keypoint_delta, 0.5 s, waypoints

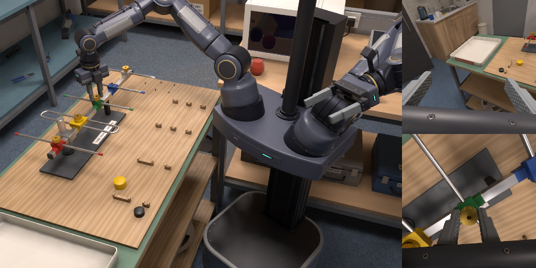R -386 822 1264, 0 100 0, 74 0 68, 27. L 296 551 792, -90 31 -32, -24 27 93, 110. Base. Camera 972, 1 62 78, 100 -1 0

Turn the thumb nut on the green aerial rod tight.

R500500500503501545499501457 L500500500 B500500500
